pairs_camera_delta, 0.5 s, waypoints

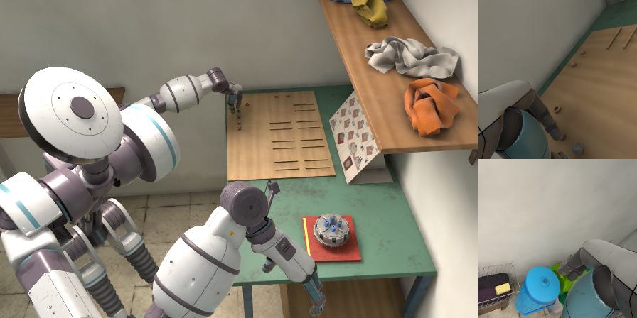R 120 286 982, 4 72 70, 75 44 -50, 119, tips 21 -14 152, 30 130 154, 6 130 155. L -17 -251 2114, 3 72 69, -48 62 -62, 10, tips 21 -37 153, 23 -79 155, 8 -54 92. Base. Camera 1351, -4 -72 -69

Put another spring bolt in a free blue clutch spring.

R: position x=+0 y=+0 z=+0 thumb thumb_x=+0 thumb_y=+0 thumb_z=+0 | L: position x=+16 y=+22 z=+7 rotation rx=+0.2 ry=+0.3 rz=-0.3 grip=+1 thumb thumb_x=+0 thumb_y=+0 thumb_z=+0 index index_x=+0 index_y=+0 index_z=+0 middle middle_x=+0 middle_y=+0 middle_z=+0 | base forward=+0 left=+0 turn_left=+0.0
